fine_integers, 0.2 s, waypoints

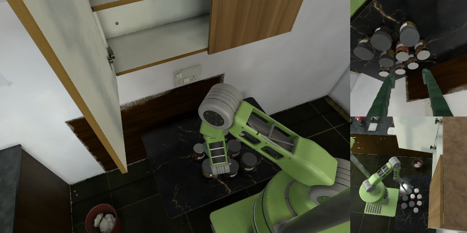R 531 130 928, 62 -30 -73, 42 91 -2, 94. Camera 6 490 2066, 58 -15 -80, -34 -94 -6
53075,13022,92778,5036,23463,-2270,9433

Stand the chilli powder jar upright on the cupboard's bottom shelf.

53553,11040,88452,5962,22943,-2510,9433
